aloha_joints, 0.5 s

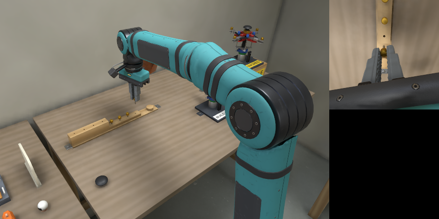R joints 9 5 95 0 79 69, 704 -97 945, 0 0 -100, 98 22 0, 11. Camera 0 378 1499, 60 -54 -59, -66 -76 2
[0.150, 0.091, 1.664, 0.000, 1.381, 1.202, 0.10]

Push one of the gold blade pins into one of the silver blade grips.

[0.275, 0.027, 1.600, 0.003, 1.510, 1.173, 0.00]
